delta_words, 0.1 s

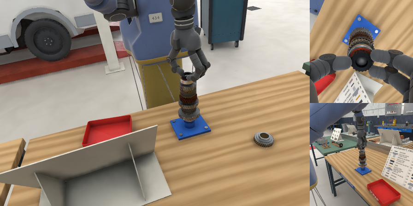R 67 383 677, 1 100 -1, 70 -1 -71, 28, tips 0 -27 157, 15 24 159, -15 23 159. Base. Camera 631, -8 58 81, 99 13 0

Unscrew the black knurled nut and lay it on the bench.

R up 1 ccw 14 close 16t500510496i500490496m500490496
